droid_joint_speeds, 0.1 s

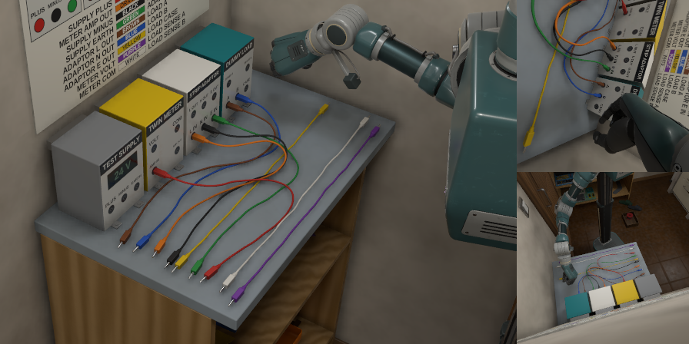R joints -16 41 33 94 40 -54 -70, 411 -618 122, 16 -73 -67, 85 45 -28, 8, tips 16 31 124, 15 63 126, 7 44 73, -10 40 65, -21 39 59. Torso joints 861. Base. Camera 216 921 1104, 12 -76 -63, -98 -20 6

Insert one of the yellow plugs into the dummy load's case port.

[0.13, -0.52, 0.27, 0.16, -1.02, -0.08, 0.95, 0.92, 0.000, 0.000, 0.000, 0.000, 0.000, 0.000, 0.000, 0.000, 0.000, 0.000, 0.000, 0.000, 0.000, 0.000, 0.000, 0.001, 0.000, 0.000, 0.00]
